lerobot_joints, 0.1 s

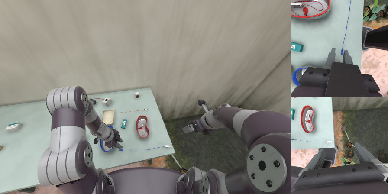R joints 26 -13 4 140 23 36 118, 314 -258 1076, 34 9 -94, 31 -95 2, 94. L joints 14 18 33 124 -113 -23 10, 311 167 871, 2 -36 -93, -100 -1 -2, 28. Torso joints 696. Base. Camera 22 0 1577, 73 0 -69, 0 -100 0
{"right_j1.pos": 26.5, "right_j2.pos": -13.3, "right_j3.pos": 4.2, "right_j4.pos": 139.8, "right_j5.pos": 22.9, "right_j6.pos": 36.0, "right_j7.pos": 118.0, "right_grip.pos": 100, "left_j1.pos": 13.5, "left_j2.pos": 17.7, "left_j3.pos": 32.8, "left_j4.pos": 124.0, "left_j5.pos": -112.8, "left_j6.pos": -23.0, "left_j7.pos": 10.4, "left_grip.pos": 29, "t1.pos": 696.2, "forward.pos": 0.0, "left.pos": 0.0, "turn_left.pos": 0.0}

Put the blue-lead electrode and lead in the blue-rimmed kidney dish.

{"right_j1.pos": 26.4, "right_j2.pos": -13.4, "right_j3.pos": 4.2, "right_j4.pos": 139.8, "right_j5.pos": 22.8, "right_j6.pos": 35.9, "right_j7.pos": 118.2, "right_grip.pos": 100, "left_j1.pos": 15.1, "left_j2.pos": 19.8, "left_j3.pos": 40.9, "left_j4.pos": 118.4, "left_j5.pos": -106.5, "left_j6.pos": -21.2, "left_j7.pos": 1.6, "left_grip.pos": 29, "t1.pos": 696.2, "forward.pos": 0.0, "left.pos": -0.1, "turn_left.pos": 0.0}
